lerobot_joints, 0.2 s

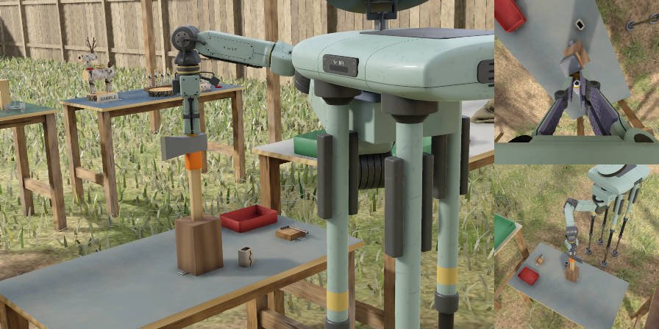R joints 14 120 -90 65 -62 102 157, 770 221 421, 0 1 -100, -97 23 0, 10. Torso joints 618. Base. Camera -1097 818 784, 90 -37 -24, -39 -92 -4
{"j1.pos": 14.2, "j2.pos": 119.9, "j3.pos": -90.2, "j4.pos": 64.8, "j5.pos": -62.4, "j6.pos": 101.6, "j7.pos": 157.0, "grip.pos": 9, "t1.pos": 617.5, "forward.pos": 0.0, "left.pos": 0.0, "turn_left.pos": 0.0}

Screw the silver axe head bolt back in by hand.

{"j1.pos": 14.3, "j2.pos": 120.4, "j3.pos": -91.0, "j4.pos": 65.1, "j5.pos": -61.7, "j6.pos": 101.0, "j7.pos": 163.9, "grip.pos": 0, "t1.pos": 617.4, "forward.pos": 0.0, "left.pos": 0.2, "turn_left.pos": 0.0}
